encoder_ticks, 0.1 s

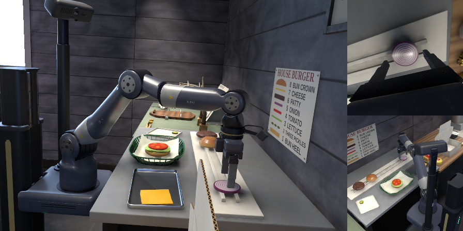R joints 25 50 38 0 92 -26, 599 -258 58, 0 -1 -100, 2 -100 1, 96. Torso joints 349. Base. Camera 444 -1068 391, -2 98 -19, 100 3 6
2337,2616,2483,2042,3090,1747,96,349,0,0,2048

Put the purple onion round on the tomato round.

2337,2618,2509,2042,3062,1747,96,349,0,0,2048
